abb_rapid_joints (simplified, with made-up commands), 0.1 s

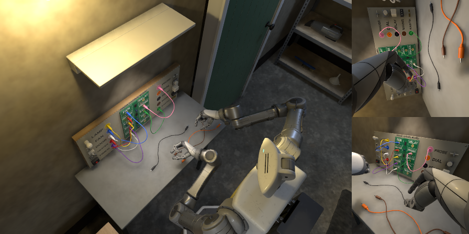R joints 18 75 -48 131 22 -25 76, 531 -223 148, 12 50 -86, 93 24 27, 9, tips 16 32 134, 17 69 136, 7 47 80, -11 43 71. L joints 27 4 -66 109 -46 -107 8, 511 17 141, 45 71 -54, -87 48 -10, 9, tips 16 -33 134, 16 -68 135, 7 -47 80, -11 -43 71. Torso joints 809. Base. Camera 113 529 1492, 35 -43 -83, -72 -69 6
T_ROB_R: MoveAbsJ [18.4,75.2,-47.8,131.0,21.6,-25.4,75.8], v10, fine, tool0;
T_ROB_R: g_MoveTo 9.1;
T_ROB_R: Set_thumb [15.6,32.4,134.1];
T_ROB_R: Set_index [16.7,68.7,135.6];
T_ROB_R: Set_middle [6.9,46.5,79.7];
T_ROB_R: Set_ring [-10.7,43.0,71.1];
T_ROB_L: MoveAbsJ [26.6,3.5,-65.8,108.8,-45.6,-107.2,8.1], v10, fine, tool0;
T_ROB_L: g_MoveTo 8.6;
T_ROB_L: Set_thumb [15.7,-33.1,134.2];
T_ROB_L: Set_index [16.4,-68.5,135.1];
T_ROB_L: Set_middle [7.0,-47.3,80.3];
T_ROB_L: Set_ring [-10.7,-43.1,71.5];
Set_torso [808.9];
Set_base [0.0,0.0,0.0];

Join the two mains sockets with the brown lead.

T_ROB_R: MoveAbsJ [23.3,76.5,-52.6,126.0,32.3,-21.6,76.1], v200, fine, tool0;
T_ROB_R: g_MoveTo 8.7;
T_ROB_R: Set_thumb [15.8,32.2,134.1];
T_ROB_R: Set_index [16.5,68.6,135.5];
T_ROB_R: Set_middle [6.9,46.6,79.9];
T_ROB_R: Set_ring [-10.7,43.0,71.2];
T_ROB_L: MoveAbsJ [31.7,-1.9,-66.5,96.7,-41.8,-111.4,13.9], v500, fine, tool0;
T_ROB_L: g_MoveTo 9.1;
T_ROB_L: Set_thumb [15.7,-32.5,134.4];
T_ROB_L: Set_index [16.5,-69.2,135.3];
T_ROB_L: Set_middle [7.0,-47.2,80.3];
T_ROB_L: Set_ring [-10.8,-43.3,71.1];
